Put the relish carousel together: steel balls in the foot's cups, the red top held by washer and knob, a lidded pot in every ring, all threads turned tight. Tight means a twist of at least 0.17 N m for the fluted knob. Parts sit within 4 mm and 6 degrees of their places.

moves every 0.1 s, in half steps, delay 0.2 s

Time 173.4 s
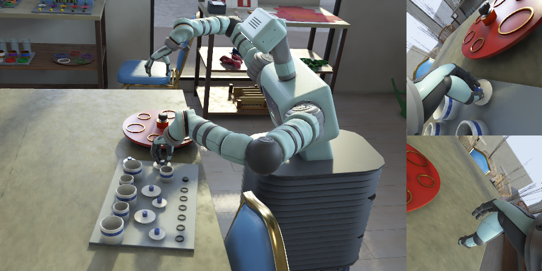C529 R469660659500600500403500476057t513504605i517574605m503574605e546621717 L483689541500600500579500438011t513474604i517448606m504451605e550637471

Lt500498500i500501500m500500499
Lt500493499i500504499m500500499
Lt500494499i500503499m500499499
Lm500502499
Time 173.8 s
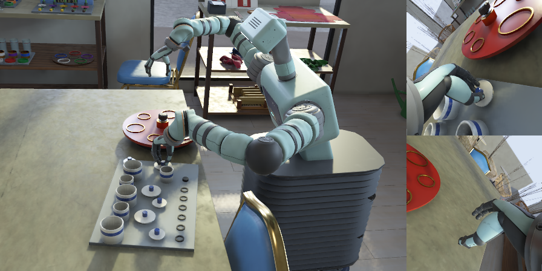C529 R469660659500600500403500476057t513504605i517574605m503574605e546621717 L483689541500600500579500438012t513475604i517447605m503455606e550637471

Li500502500m500504499
Lt500496499
Lt500495499i500503500
Lt500494498i500503499
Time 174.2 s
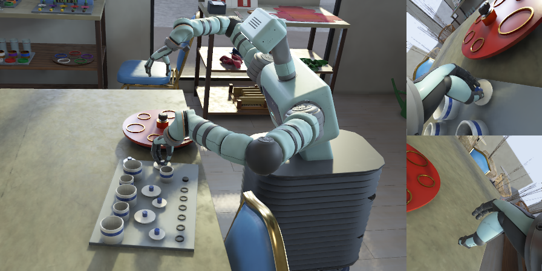C529 R469660659500600500403500476057t513504605i517574605m503574605e546621717 L483689541500600500579500438008t513472604i517450605m503453605e550637471

L502494501t500493498i500504499m500504498
L500478500500498500500
L499460497500496500500i500503499m501505498
L492444493500486500500
